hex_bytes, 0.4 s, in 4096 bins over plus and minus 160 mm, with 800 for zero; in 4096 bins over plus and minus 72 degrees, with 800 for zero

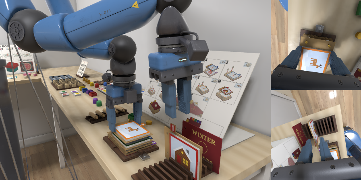R 86 150 396, 9 99 5, -91 10 -40, 24. L -36 256 559, 0 100 0, 86 0 52, 77. Base. Camera 317, 0 26 97, 100 2 0

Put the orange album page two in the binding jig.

800800800800800800BF98057FA83E800800800357800800800
